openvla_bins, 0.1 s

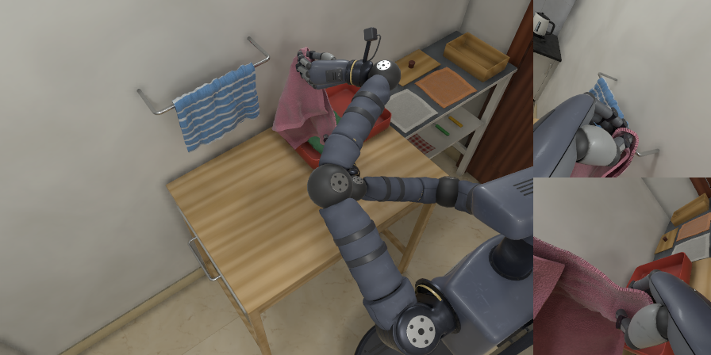R 183 -127 1365, -68 -43 59, 70 -61 37, 0, tips 17 51 116, 20 63 123, 4 63 122, -13 68 122, -28 70 110. L 102 -318 1124, -39 -56 73, 90 -38 19, 0, tips 19 -48 121, 21 -59 126, 4 -52 123, -13 -50 122, -27 -52 109. Base. Camera 2099, -8 -58 -81

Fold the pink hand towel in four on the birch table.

128 129 127 128 128 128 0 128 128 128 128 128 128 128 128 128 128 126 128 128 126 128 128 128 128 128 128 128 1 128 128 128 128 128 128 128 128 128 128 128 128 128 128 128 128 128 128
